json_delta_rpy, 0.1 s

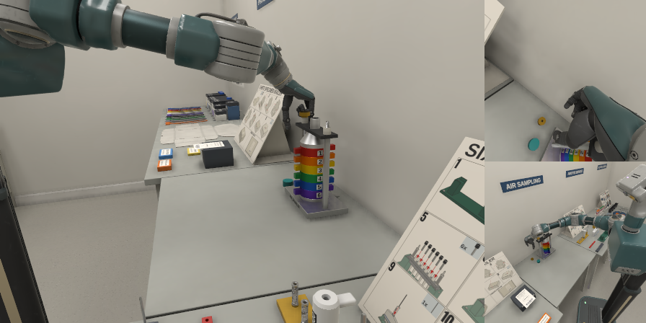R 691 -174 189, -1 0 -100, 93 -36 -1, 33, tips 15 14 124, 15 80 125, 6 44 74, -10 40 66, -21 39 60. Base. Camera -12 -833 388, 56 77 -31, 80 -60 -5

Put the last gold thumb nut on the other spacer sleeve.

{"arm": {"position": {"x": 4.2, "y": -2.0, "z": -24.6}, "rotation": {"roll": 0.0, "pitch": -0.1, "yaw": -2.9}}}
